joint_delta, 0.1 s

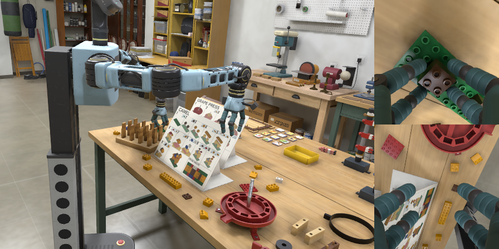R joints 93 43 -89 71 91 -94 163, 573 -278 1100, 0 0 -100, -70 -72 0, 46, tips 19 -31 131, 19 31 131, -19 30 131, -19 -30 131. L joints 62 74 -108 66 104 -47 -47, 368 562 807, -1 -2 -100, -83 56 0, 22, tips 19 19 130, 19 -19 130, -19 -19 130, -19 21 131. Torso joints 803. Base. Camera 189 -1369 1501, 18 93 -33, 98 -16 7

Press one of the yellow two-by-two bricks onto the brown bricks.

R500501500501500500501501t500500500i500500500m500500500r500500500 L535544508561459467532505t499502501i500497501m500497501r500500501 B500500500
